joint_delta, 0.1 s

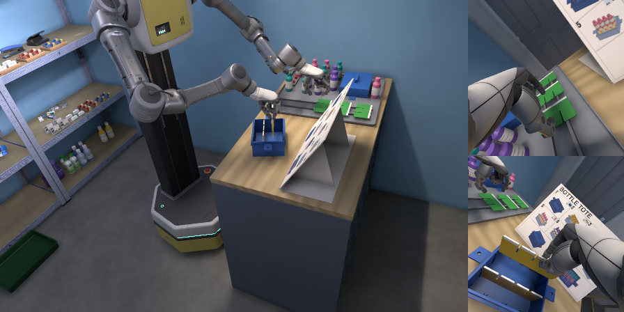R joints 50 28 -81 104 13 -58 66, 575 67 972, 9 7 -99, 81 58 11, 0, tips 17 43 133, 19 56 135, 7 49 68, -12 46 60. L joints 4 46 -31 103 -5 -56 67, 581 416 913, 17 9 -98, -94 -29 -19, 38, tips 13 -13 127, 16 -89 129, 7 -47 80, -11 -44 71. Torso joints 911. Base. Camera 1274 -843 1700, -57 54 -62, 75 66 -11

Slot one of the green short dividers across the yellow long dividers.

R499501500500500501500500t505530485i505470483m500500500r500500500 L536521487435615531462501t500499500i500501500m500500499r500500499 T501 B500500500
